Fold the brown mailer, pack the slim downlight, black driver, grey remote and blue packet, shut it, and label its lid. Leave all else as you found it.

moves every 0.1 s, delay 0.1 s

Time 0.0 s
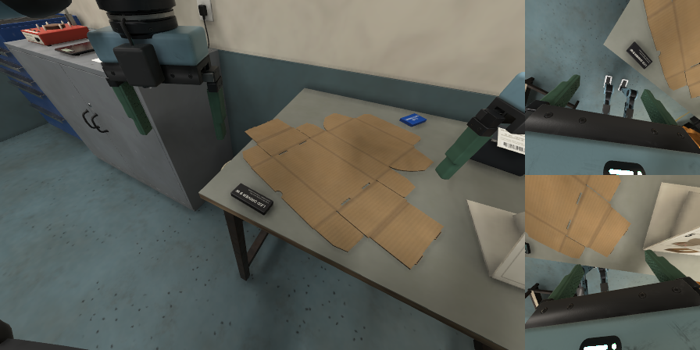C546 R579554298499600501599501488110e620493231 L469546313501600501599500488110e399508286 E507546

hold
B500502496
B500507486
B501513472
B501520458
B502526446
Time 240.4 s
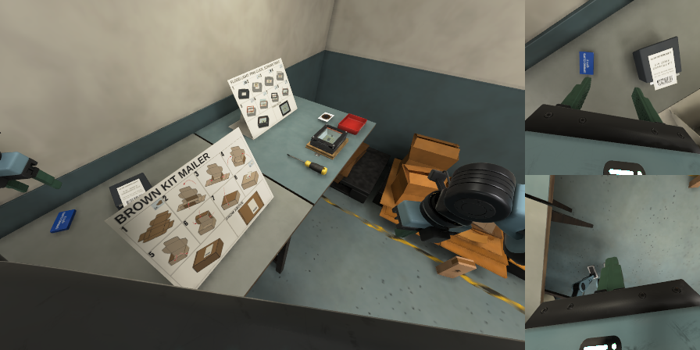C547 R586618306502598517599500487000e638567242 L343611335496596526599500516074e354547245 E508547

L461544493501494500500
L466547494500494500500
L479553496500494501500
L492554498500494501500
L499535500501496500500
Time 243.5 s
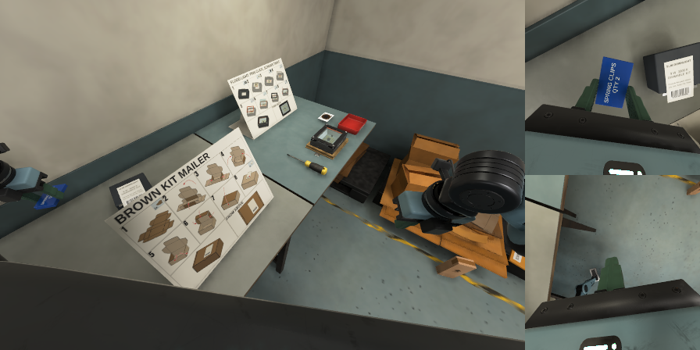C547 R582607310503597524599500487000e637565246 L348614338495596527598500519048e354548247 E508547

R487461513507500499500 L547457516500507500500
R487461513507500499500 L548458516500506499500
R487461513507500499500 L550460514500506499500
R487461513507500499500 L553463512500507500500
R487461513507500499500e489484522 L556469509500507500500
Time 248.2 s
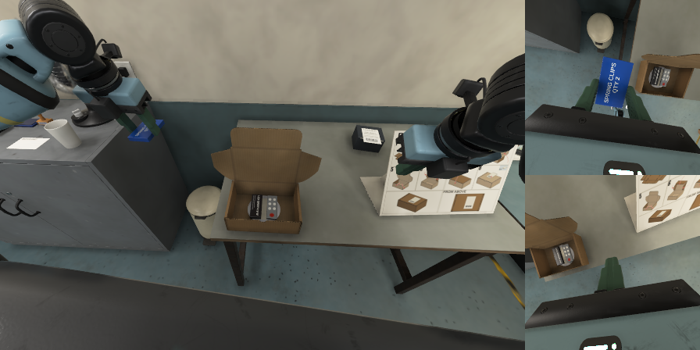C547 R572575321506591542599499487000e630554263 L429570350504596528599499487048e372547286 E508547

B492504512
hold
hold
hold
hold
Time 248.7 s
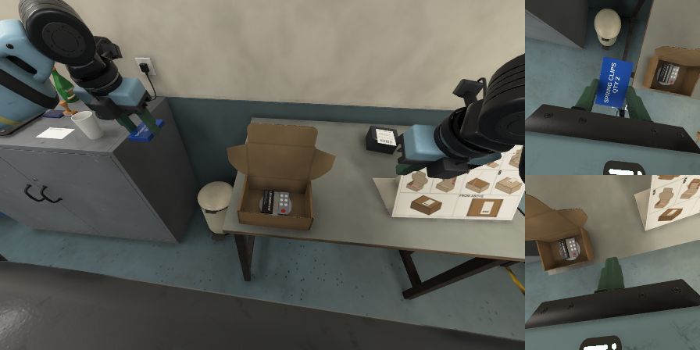C547 R572576321506591542599500487000e631554262 L429570350504596527599500487048e373547287 E508547

hold
hold
hold
hold
R500502500 L500502500
R500508500499500500500e499513504 L500508501499500500500e501513504
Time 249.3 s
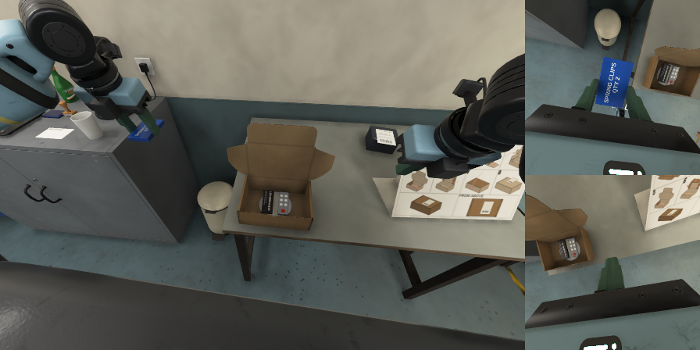C547 R572576321506591542599500487000e631554262 L429570350504596527599500487048e373547287 E508547

R500516501e499525509 L500516501e502525509
R500523502499500500500e500533513 L501524501498500500500e501534511
R500523501e500536513 L500524501e500535510
R500525500500500500500e499537511 L500525500e500536508
R500524499e500533509 L500523499e500533507
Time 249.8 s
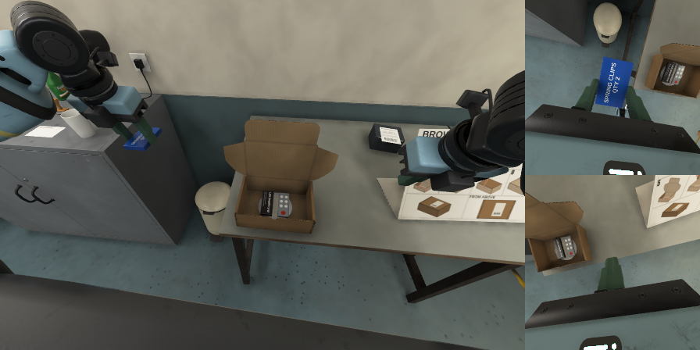C547 R570577313506591540599500487000e629561259 L428572342504597525599499487048e372555284 E508547

R500523499e500531509 L500522499e500531507
R500520500e499530510 L500520500e501530507
R500519500e499528509 L500519500e501529507
R500519500e499527508 L500518500e502528506
R500519500e499527507 L500519500e501527505
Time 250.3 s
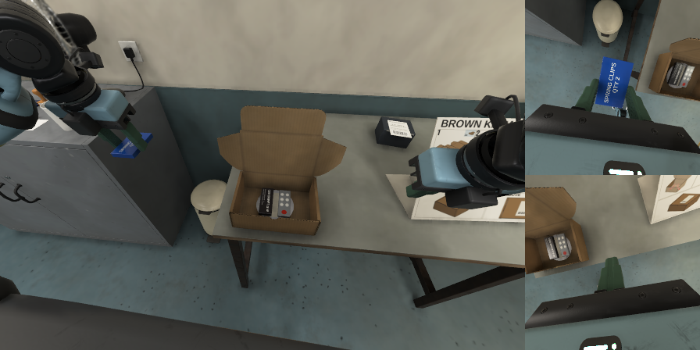C547 R569575305506591540599500487000e628563256 L427570334504597525599499487048e372557279 E508547

R500519500501500500500e499525506 L500519500501500500500e501526504
R500520500e500524505 L500519500e501526504
R500520500e500523504 L500519499e502526504
R500518500e500520503 L500518500e502524504
R500517500e501517503 L500518500e501522503
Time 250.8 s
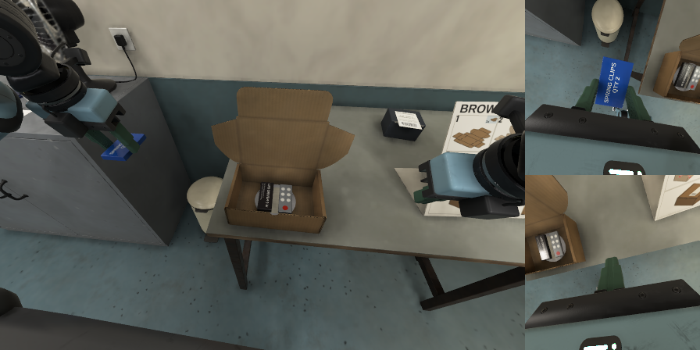C547 R569573300505591541599500487000e627563254 L426568329504596526599499487048e372558277 E508547

R500518500e502517503 L500518500e501523503
R500520500e502519502 L500519500501500500500e501524503
R500518500501500500500e501519503 L500517500e501522503
R500513500e500516505 L500513499e501519504
R501506499e500509504 L500506499e502511502
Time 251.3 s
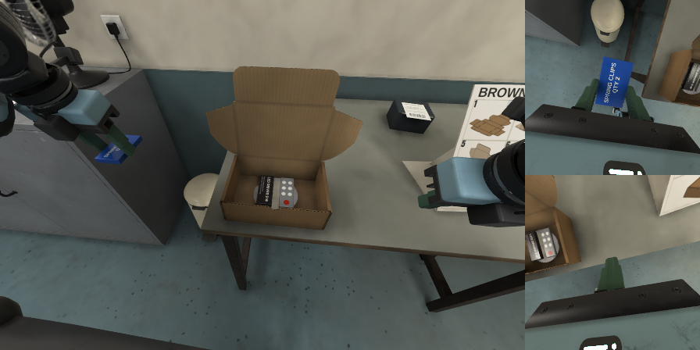C547 R568571297506591542599500487000e627561252 L426566326504596527599500487048e372558276 E508547

hold
R500500500
hold
hold
hold
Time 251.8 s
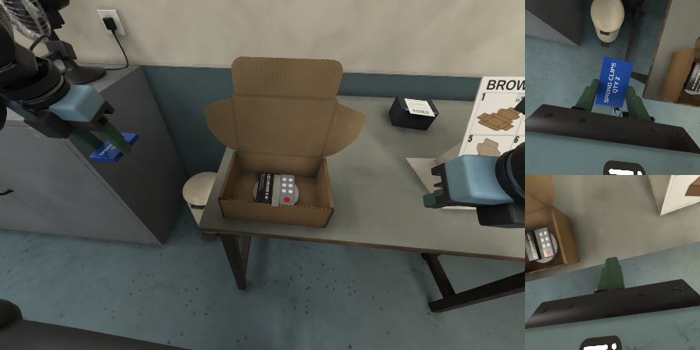C547 R568570296505591542599500487000e627560252 L425564326504596527599500487048e372557276 E508547

L527505501e509492512
L553509501e519484524
L565511501e527478530
L565511500501499500500e531476530
L564511499e535473529
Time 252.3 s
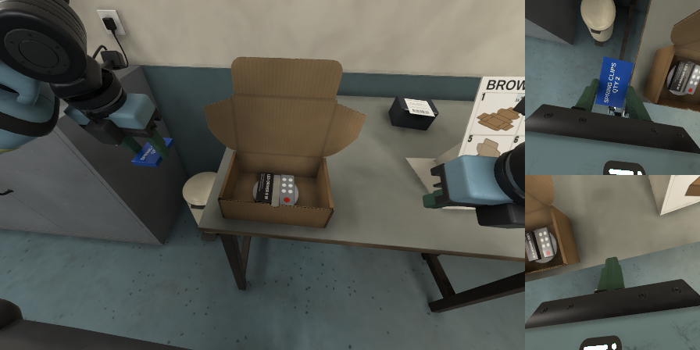C547 R568570296506591542599500487000e627560252 L450569326503596528599500488048e383548287 E508547

L564511500e540476528
L564510501e548486528
L565511500500500500500e555495527
L565510500e557498523
L564510500
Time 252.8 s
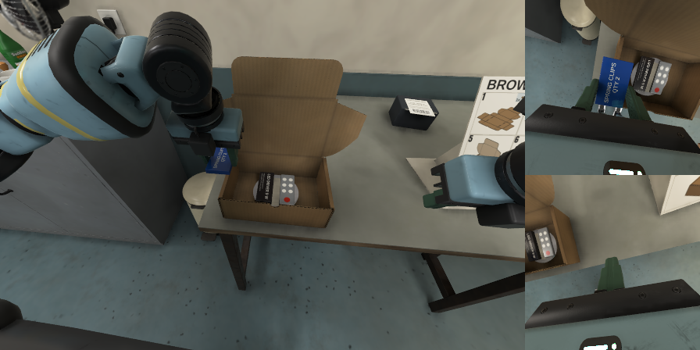C547 R568570296506591542599500487000e627560252 L485574326503596527599501488048e409541302 E508547

L562513501
L556522502
L537538506
L517552508e512525500
L504542506
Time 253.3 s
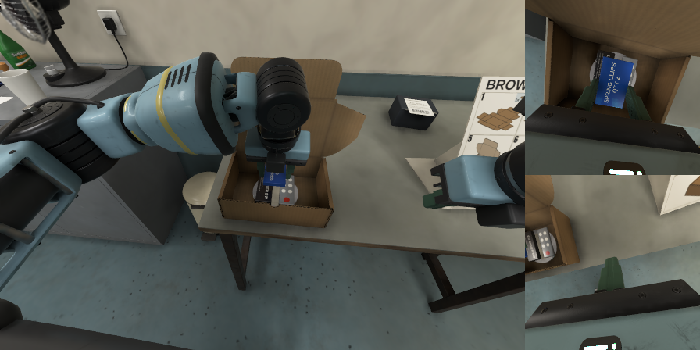C547 R568570297505591542599500487000e627560252 L508590328503596527599501488048e431549306 E508547

L500523502
L500512500500499500500
L500511500
L499507500500500500500
hold
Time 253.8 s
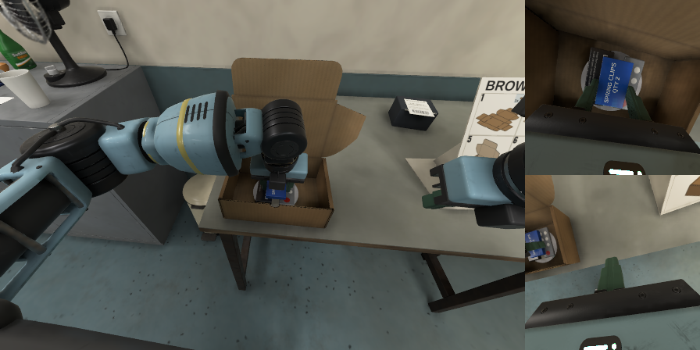C547 R568570297505591542599500487000e627560252 L508599329503596528599500489048e431553305 E508547

hold
hold
L500501500500500500512
hold
Re502495499
hold
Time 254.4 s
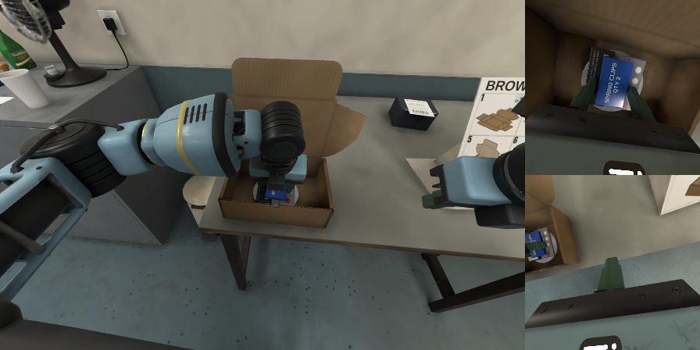C547 R568570297505591542599500487000e628559252 L508599329503596528599500489060e430554305 E508547

L500499500
L500487497
R500500501500500500540e502494498 L499469493
R497496507501492500500e505486495 L496457491500502500500
R492490518501480501500e510479491 L492455492500504499500
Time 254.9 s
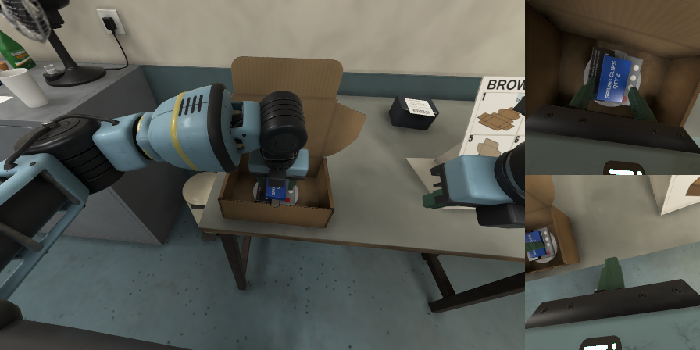C547 R568569297505591542599500488012e629556250 L508590327503596528599500488060e430548306 E508547

R489486525501471502500e507482493 L484459497501513498500
R489484528502469502500e502493499 L475465504503524496480
R489484527502468502500e497499505 L468472509503531494500
R488484526502468502500 L464476511503533494500
R489484526502469503500 L463477512503533494500
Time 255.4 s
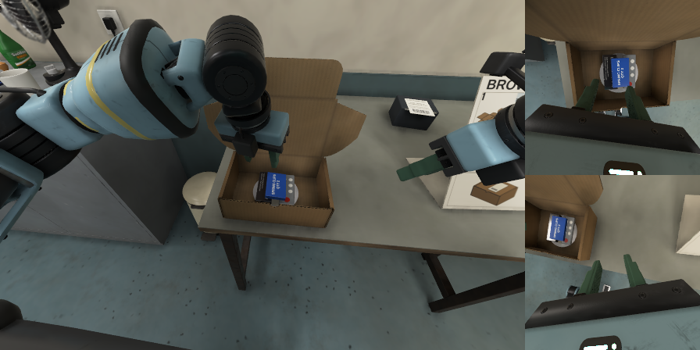C547 R563562310479589540591503541040e629551252 L496570328520594527588495452040e409543302 E508547

R490485526502469503500 L463478511504533494500e456503482
R490486526502469502500 L463478511504533494500e460502481
R491486525502469502500 L462478510504533494500e469501483
R493488526502469502500 L462478511504533495500
R495491527503469502500 L463478511504533495500
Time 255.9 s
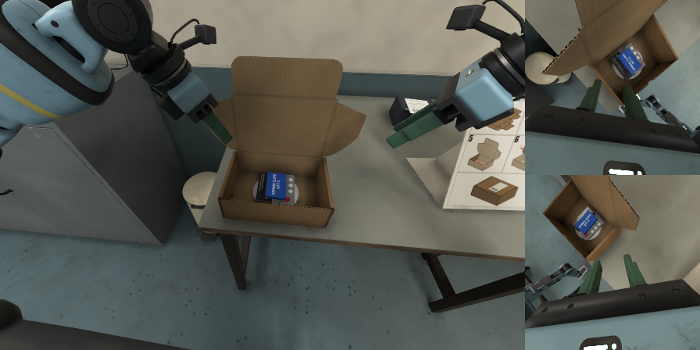C547 R558554324455586524554505584040e620550263 L475558333544589514543493410040e390544293 E508547

R498495528503470502500 L468481518503533494500
R501497529502473501500 L476485528504533494500
R503499530501481501500 L488492538503526496500
R504501531 L499497544502514498500
R504501523 L504500534501505500500
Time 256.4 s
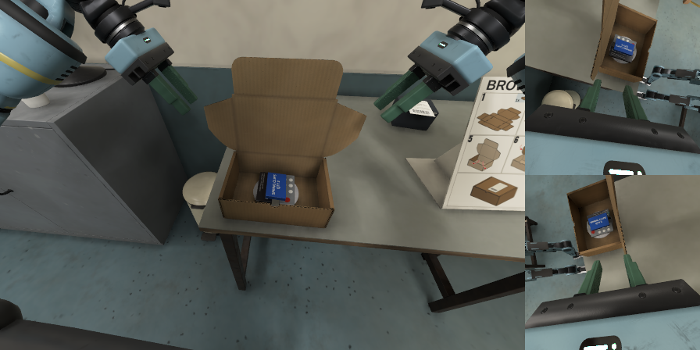C547 R558552340445584503511503599040e605545275 L463550348554584492491497400040e398543297 E508547

R503501510501500499500 L503501515
R501500502 L501500503
hold
hold
hold
